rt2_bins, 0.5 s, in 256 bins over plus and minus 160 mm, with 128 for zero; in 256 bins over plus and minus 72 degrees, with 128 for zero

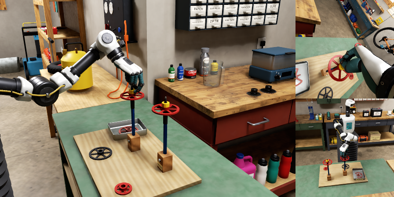R 660 -244 298, 0 0 -100, 57 -82 0, 0, tips 30 54 116, 23 57 124, 6 58 124, -11 43 56, -22 42 51. Base. Camera 129 -1136 650, 52 78 -35, 83 -56 -1

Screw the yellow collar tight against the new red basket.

0 137 132 137 128 128 128 140 123 96 136 130 148 132 128 148 133 128 127 134 129 126 133 128 128 128
